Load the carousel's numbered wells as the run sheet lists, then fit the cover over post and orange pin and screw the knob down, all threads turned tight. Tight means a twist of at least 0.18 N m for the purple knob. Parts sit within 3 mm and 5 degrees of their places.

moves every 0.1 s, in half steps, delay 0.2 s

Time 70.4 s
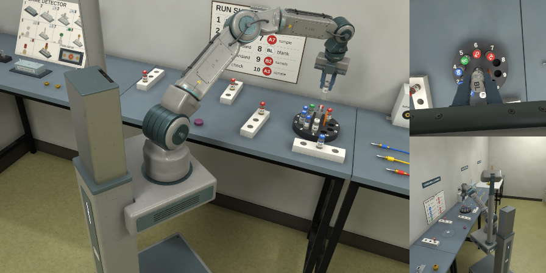C534 R627655558506599512590500456021e537595532

hold
hold
hold
hold
hold
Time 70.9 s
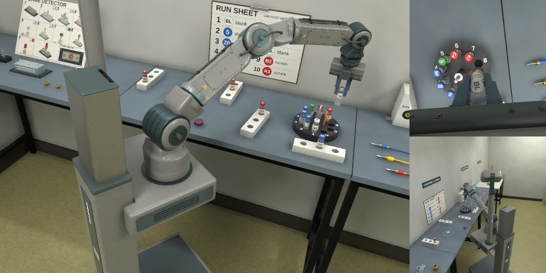C534 R633656555506599512590500456021e543599529

R500542500
R500582498
R500598500502500502500
R500584500
R500570498e505524515
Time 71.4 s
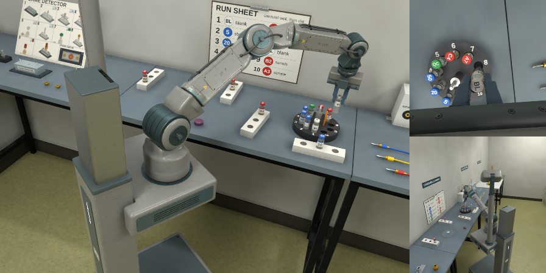C534 R633670555505599512590501456021e544601530

R500556500
R498542502
R500532500
R500518500
hold
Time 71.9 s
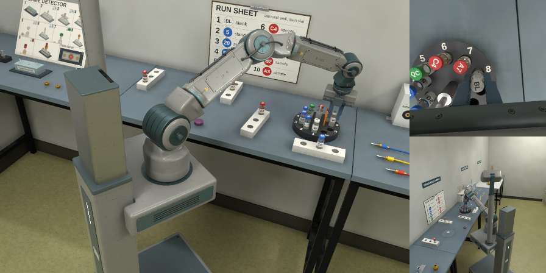C534 R633684554505599513590501456021e545606533

hold
R500502500500500500513
hold
hold
hold
R500476500
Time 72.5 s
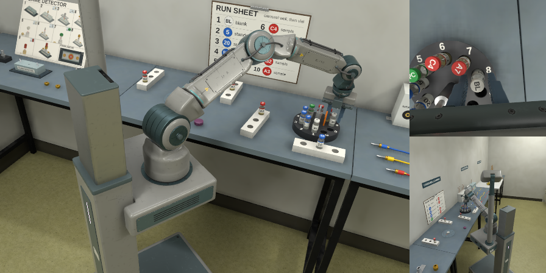C534 R633685554505599513590501456034e545606533

R500438500
R491404502
R478392508498500500500
R449412520498498502500
R411450535498496502500e421438525
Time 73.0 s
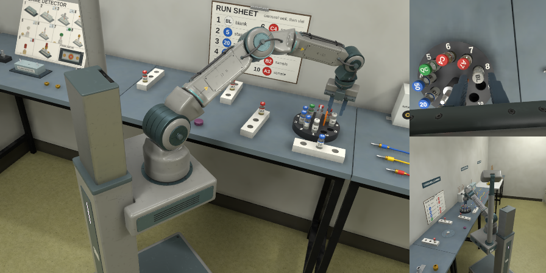C534 R632671555506599513590501456034e542599531

R384480546498496502500
R375494552498496502500
R377498550498496502500
R378500548498494502500
R376500548496494501500e407458505
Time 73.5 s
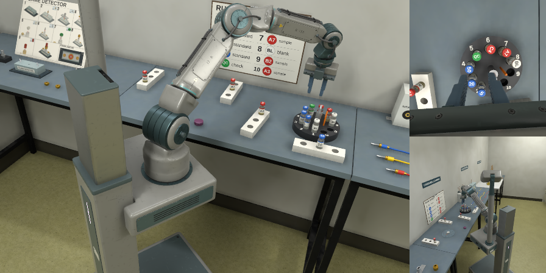C534 R606661565504599511591501459034e518583536

R376500548496496501500e412466502
R377500550498496502500e417470495
R378500548498496502500e422472490
R376500548498494502500e427476487
R375500550498494502500e431480486
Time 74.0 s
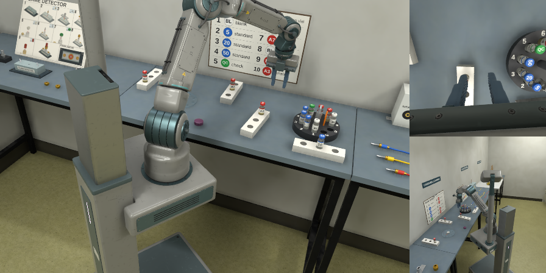C534 R573661578504600509593500463034e495573535

R377500550498496502500
R378500548498496502500
R376500548498496502500
R376500548498494502500
R377498550498494502500e445500499
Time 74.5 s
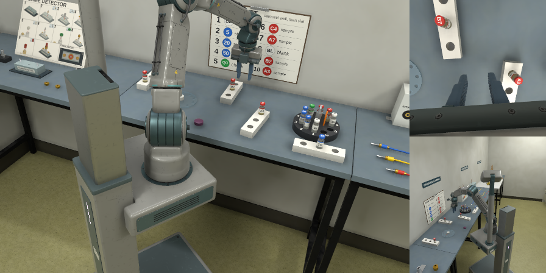C534 R537661593503600507594500467034e478569531

R377500550498496502500
R375500550498496502500
R376500548498494502500
R378500547498494502500
R378502548498496502500e450520514
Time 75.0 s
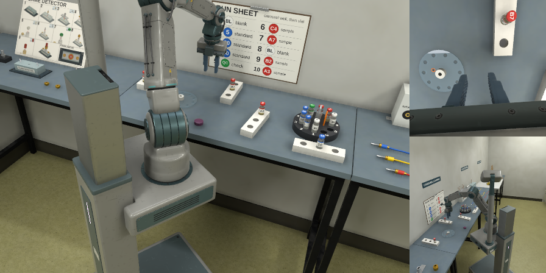C534 R508661605502600505596500471034e465570531

R376500548498496502500e447526518
R375500550498494502500e449528520
R378502548498494502500
R378506548498496502500
R378514547498496500500
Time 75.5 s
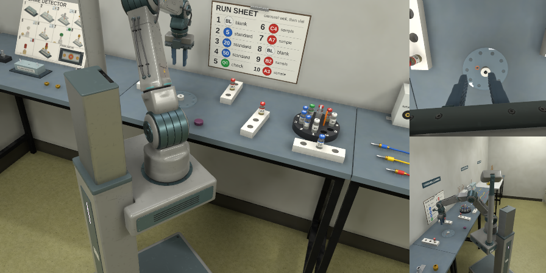C534 R475661618501600503597500475034e452576536

R380526547498496500500
R400544541498496502500
R428564530498496502500e465554534
R460558516500496502500
R483530505
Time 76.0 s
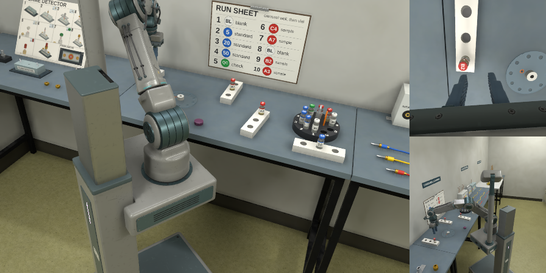C534 R445669629501600500598499479034e441590545

hold
hold
hold
R502526500
R504550501
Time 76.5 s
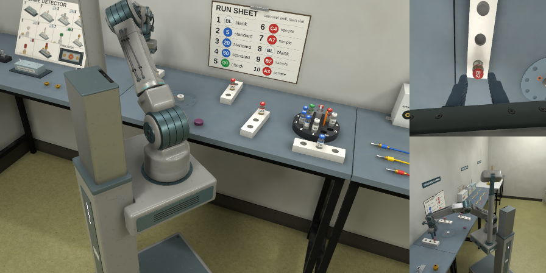C534 R441674631500600500598500480034e439592546

R504554501
R502538498
R500518498
hold
hold
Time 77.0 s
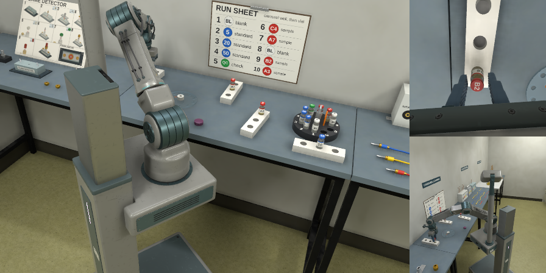C534 R442685631500600500598500480034e439595548

hold
R500498500500500500466
R500500500
hold
hold
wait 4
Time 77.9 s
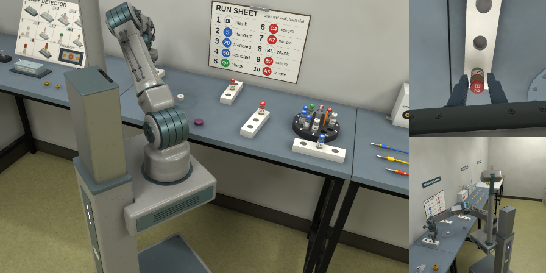C534 R442685631500600500598500480021e439595548

R500476498
R500436498
R513400495e511466476
R531382486
R559394473
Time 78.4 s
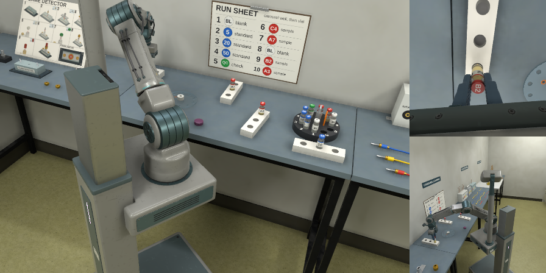C534 R443673630501600500598500480021e440591545

R592420460
R614452450
R624474444
R626490444e544460466
R626498444e541468472
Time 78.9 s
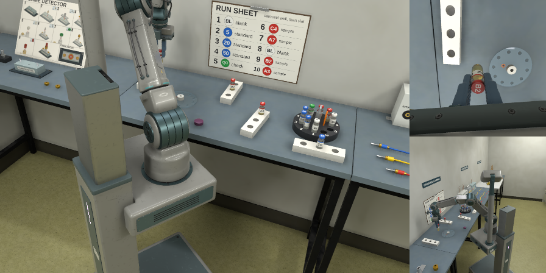C534 R467655620500600500598500480021e452576535

R626500444e544472474
R626498442e548476477
R626498442e547480481
R626500444e546486487
R626500444
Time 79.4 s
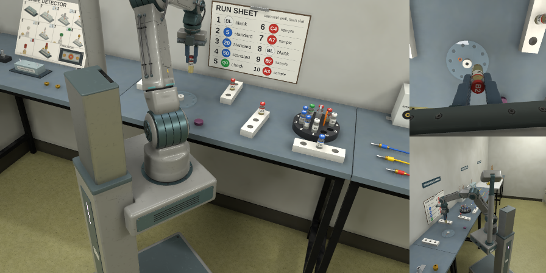C534 R500654604500600500598500480021e464569529

R626500444
R626498442
R626498444
R626500444e547506512
R626500444e547512518
